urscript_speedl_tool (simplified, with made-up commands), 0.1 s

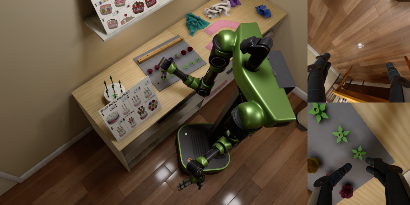R 89 1481 1031, 0 100 -3, -4 -3 -100, 33, tips 0 -25 146, 12 24 147, -12 24 147. L 249 1563 190, -30 88 -37, 94 33 2, 126, tips 0 75 145, 12 -74 147, -12 -74 147. Base. Camera 2367, 1 88 47, 100 -1 0

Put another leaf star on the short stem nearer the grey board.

right: speedl(in_tool([0.043, 0.004, 0.052, 0.00, 0.00, 0.00]), a=5)
right: rq_move(190)
right: set_thumb([0.000, 0.000, 0.000])
right: set_index([0.000, 0.000, 0.000])
right: set_middle([0.000, 0.000, 0.000])
left: speedl(in_tool([0.000, 0.000, 0.000, 0.00, 0.00, 0.00]), a=5)
left: rq_move(0)
left: set_thumb([0.000, 0.000, 0.000])
left: set_index([0.000, 0.000, 0.000])
left: set_middle([0.000, 0.000, 0.000])
set_base([0.000, 0.000, 0.00])
